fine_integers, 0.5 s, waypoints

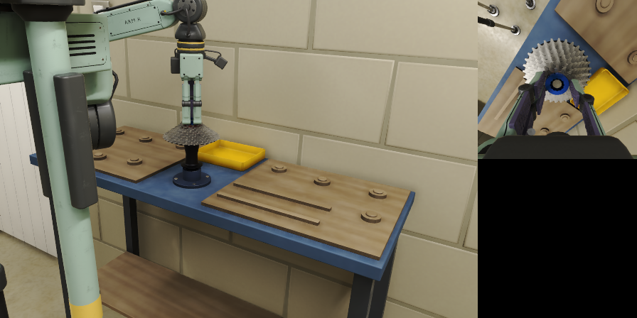R 566 11 179, 0 0 -100, 77 64 0, 41. Base. Camera -208 -580 424, 81 47 -35, 51 -86 3
56603,1139,17930,-13365,-28425,-21,4132,0,0,0

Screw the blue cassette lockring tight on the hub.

56557,1136,17952,-8919,-30118,-17,4600,-30,-7,0
